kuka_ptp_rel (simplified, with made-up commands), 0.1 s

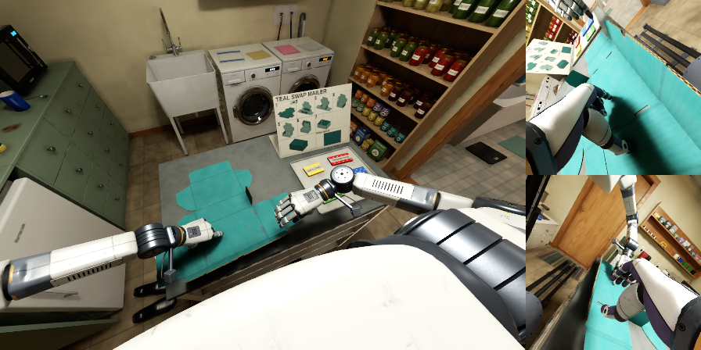R joints -14 66 -18 115 127 -57 -96, 298 -201 116, -2 51 -86, -3 86 51, 52, tips 15 13 124, 21 80 126, 4 80 126, -12 81 122, -27 83 109. L joints 67 45 -115 112 49 -23 -6, 387 85 14, 18 1 -98, -4 100 0, 68, tips 16 10 123, 15 -102 125, 6 -44 75, -10 -40 66, -22 -39 60. Torso joints 820. Base. Head -23 53. Camera 116 -29 683, 56 -23 -80, -39 -92 0

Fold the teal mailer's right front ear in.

R: PTP_REL {A1 -0.77, A2 -2.79, A3 0.26, A4 -2.96, A5 2.19, A6 -2.69, A7 -3.83}
L: GRIP(53.1)
